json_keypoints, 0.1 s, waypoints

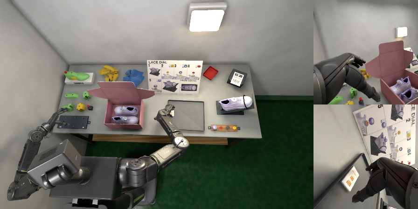R 541 -370 53, 0 -47 -88, 100 0 0, 51, tips 13 -6 105, 13 80 106, 5 36 62, -8 34 55, -18 33 50. L 390 296 342, 32 -64 -70, -91 0 -42, 81, tips 13 10 103, 18 -89 104, 3 -90 105, -10 -90 102, -24 -88 86. Base. Camera 64 -358 1389, 37 8 -93, 3 -100 -7
{"right": {"points": [541.9, -313.3, 158.6, 505.9, -369.5, 52.7, 577.0, -369.8, 52.6], "thumb": [12.9, -5.5, 104.5], "index": [13.2, 80.1, 106.5], "middle": [5.3, 36.2, 62.1], "ring": [-8.5, 33.9, 55.4], "little": [-18.2, 32.7, 50.3]}, "left": {"points": [351.9, 373.5, 425.8, 344.9, 296.6, 321.0, 436.0, 296.1, 363.6], "thumb": [12.7, 10.4, 103.3], "index": [17.7, -89.1, 104.2], "middle": [3.4, -89.6, 105.2], "ring": [-10.5, -90.1, 102.1], "little": [-23.6, -88.0, 85.7]}, "base": [0.0, 0.0, 0.000]}

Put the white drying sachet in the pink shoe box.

{"right": {"points": [542.7, -313.6, 132.2, 506.7, -369.2, 26.0, 578.1, -369.5, 26.0], "thumb": [12.8, -5.7, 104.5], "index": [13.1, 83.9, 104.9], "middle": [5.3, 36.2, 61.9], "ring": [-8.5, 33.4, 55.7], "little": [-17.2, 32.8, 50.8]}, "left": {"points": [352.0, 374.0, 425.8, 345.0, 297.6, 320.7, 436.0, 296.6, 363.5], "thumb": [12.6, 10.3, 103.3], "index": [17.8, -89.0, 104.3], "middle": [3.3, -89.5, 105.3], "ring": [-10.6, -90.1, 102.1], "little": [-23.6, -87.9, 85.7]}, "base": [0.1, 0.7, 0.000]}
